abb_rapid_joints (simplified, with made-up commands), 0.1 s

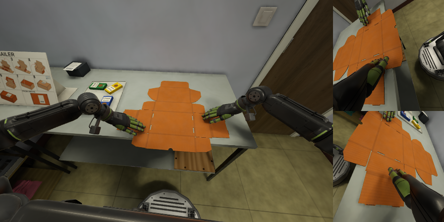R joints 64 53 -70 90 88 -70 -37, 488 -253 833, -7 -23 -97, 35 90 -24, 31, tips 56 104 74, 27 143 97, 4 156 99, -18 145 97, -40 124 84. L joints 57 69 -70 116 83 -64 -23, 380 258 833, -9 23 -97, -39 89 25, 32, tips 56 -104 75, 27 -144 96, 6 -157 97, -18 -145 98, -40 -121 88. Torso joints 384. Base. Head 6 49. Camera 97 8 1351, 66 7 -75, 10 -99 0
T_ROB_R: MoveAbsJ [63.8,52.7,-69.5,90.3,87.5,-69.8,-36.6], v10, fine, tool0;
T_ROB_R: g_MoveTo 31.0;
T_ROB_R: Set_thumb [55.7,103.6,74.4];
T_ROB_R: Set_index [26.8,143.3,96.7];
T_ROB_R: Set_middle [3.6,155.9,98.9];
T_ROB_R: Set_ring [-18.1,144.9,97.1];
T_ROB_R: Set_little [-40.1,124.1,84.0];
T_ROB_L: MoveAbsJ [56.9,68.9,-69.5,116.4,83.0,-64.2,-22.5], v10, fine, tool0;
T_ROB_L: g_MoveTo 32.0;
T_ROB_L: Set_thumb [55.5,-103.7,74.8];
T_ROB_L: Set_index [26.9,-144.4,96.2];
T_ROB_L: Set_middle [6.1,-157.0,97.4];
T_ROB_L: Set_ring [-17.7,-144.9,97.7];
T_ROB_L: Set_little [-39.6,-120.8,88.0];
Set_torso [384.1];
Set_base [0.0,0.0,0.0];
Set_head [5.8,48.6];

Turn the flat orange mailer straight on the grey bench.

T_ROB_R: MoveAbsJ [64.6,51.1,-70.9,89.0,85.8,-72.0,-35.3], v80, fine, tool0;
T_ROB_R: g_MoveTo 15.8;
T_ROB_R: Set_thumb [55.8,104.2,74.5];
T_ROB_R: Set_index [26.9,143.4,96.6];
T_ROB_R: Set_middle [4.6,141.9,112.9];
T_ROB_R: Set_little [-40.1,124.4,83.9];
T_ROB_L: MoveAbsJ [56.9,68.6,-70.4,117.3,82.2,-66.6,-21.9], v150, fine, tool0;
T_ROB_L: g_MoveTo 17.0;
T_ROB_L: Set_thumb [55.8,-103.6,75.0];
T_ROB_L: Set_index [26.9,-144.4,95.2];
T_ROB_L: Set_middle [12.1,-141.0,113.4];
T_ROB_L: Set_ring [-17.7,-144.9,98.0];
T_ROB_L: Set_little [-40.1,-122.3,85.9];
